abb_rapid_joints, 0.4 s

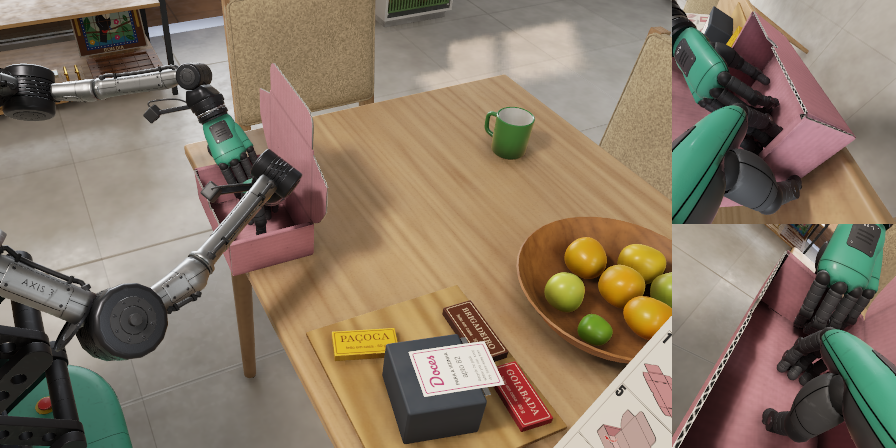R joints 55 22 -44 78 71 -76 -50, 550 -38 773, 1 0 -100, 11 99 0, 42, tips 15 18 125, 21 76 125, 4 75 125, -13 75 122, -28 78 109. L joints 47 30 -37 88 71 -73 -67, 557 95 778, 26 -2 -97, 3 100 -1, 31, tips 15 -28 123, 21 -75 125, 4 -73 125, -13 -72 122, -28 -73 109. Torso joints 199. Base. Camera 254 -929 1591, 35 67 -65, 90 -43 3
T_ROB_R: MoveAbsJ [54.7,21.6,-43.6,78.4,70.9,-76.1,-50.2], vmax, fine, tool0;
T_ROB_R: g_MoveTo 42.4;
T_ROB_R: Set_thumb [15.0,18.2,124.7];
T_ROB_R: Set_index [21.0,76.1,125.3];
T_ROB_R: Set_middle [3.6,75.2,125.0];
T_ROB_R: Set_ring [-12.9,75.5,121.9];
T_ROB_R: Set_little [-27.7,77.6,109.5];
T_ROB_L: MoveAbsJ [47.1,30.1,-36.8,88.3,70.9,-72.6,-66.5], vmax, fine, tool0;
T_ROB_L: g_MoveTo 30.9;
T_ROB_L: Set_thumb [15.3,-28.1,123.3];
T_ROB_L: Set_index [20.7,-74.8,124.8];
T_ROB_L: Set_middle [4.0,-73.2,124.8];
T_ROB_L: Set_ring [-12.6,-71.6,121.6];
T_ROB_L: Set_little [-27.6,-72.9,109.5];
Set_torso [199.1];
Set_base [0.0,0.0,0.0];

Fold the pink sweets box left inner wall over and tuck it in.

T_ROB_R: MoveAbsJ [54.2,21.6,-43.7,77.8,70.9,-75.6,-50.9], vmax, fine, tool0;
T_ROB_R: g_MoveTo 41.7;
T_ROB_R: Set_thumb [15.1,18.7,125.1];
T_ROB_R: Set_index [21.9,76.7,125.7];
T_ROB_R: Set_little [-27.8,77.7,109.5];
T_ROB_L: MoveAbsJ [47.1,30.1,-35.9,87.0,72.9,-73.0,-68.4], vmax, fine, tool0;
T_ROB_L: g_MoveTo 11.0;
T_ROB_L: Set_thumb [16.4,-38.6,121.2];
T_ROB_L: Set_index [20.8,-69.8,124.0];
T_ROB_L: Set_middle [4.0,-68.3,123.9];
T_ROB_L: Set_ring [-12.6,-70.6,121.6];
T_ROB_L: Set_little [-27.6,-71.4,109.5];
